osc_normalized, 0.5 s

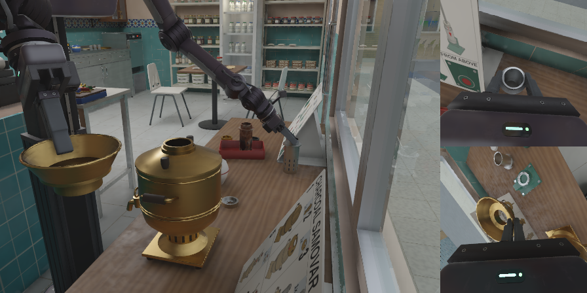R 517 -295 370, 48 -12 -87, -84 20 -50, 3. L 461 573 133, 59 41 -70, 57 -82 1, 47. Base. Camera 939 -505 522, -56 75 -34, 80 60 0

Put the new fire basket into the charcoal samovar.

[0.003, 0.001, -0.001, 0.000, 0.000, 0.000, 0.99, 0.017, -0.084, 0.265, -0.001, -0.008, -0.013, 0.32, 0.000, 0.000, 0.000]
